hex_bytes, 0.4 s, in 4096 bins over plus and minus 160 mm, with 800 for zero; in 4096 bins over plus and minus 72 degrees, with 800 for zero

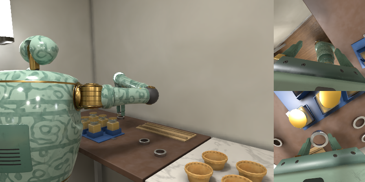R -107 322 1277, 0 100 0, -47 0 88, 57. L -645 281 1298, 1 100 0, 100 -1 -6, 110. Base. Camera 435, 0 14 99, 100 2 0

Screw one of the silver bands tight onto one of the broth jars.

AD192171F8027FA33D93B800800800800800800000800800800
